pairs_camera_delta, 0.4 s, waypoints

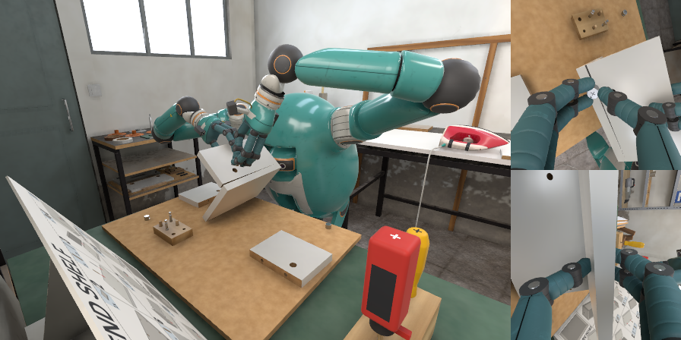R -61 -50 767, 66 64 -40, 35 -73 -59, 11, tips 0 -12 143, 12 17 147, -12 17 147. L -40 -30 644, -43 77 47, -35 -62 70, 4, tips 0 11 146, 12 -9 147, -12 -10 147. Base. Camera 391, -3 -95 -32

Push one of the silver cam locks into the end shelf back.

R: position x=+0 y=-2 z=+0 rotation rx=-0.2 ry=+0.1 rz=-0.2 grip=-11 thumb thumb_x=+0 thumb_y=+26 thumb_z=-15 index index_x=+0 index_y=-24 index_z=-11 middle middle_x=+0 middle_y=-23 middle_z=-12 | L: position x=+4 y=-8 z=+26 rotation rx=-3.8 ry=+21.1 rz=+12.4 grip=-4 thumb thumb_x=+0 thumb_y=-5 thumb_z=-2 index index_x=+0 index_y=+2 index_z=-1 middle middle_x=+0 middle_y=+6 middle_z=-2
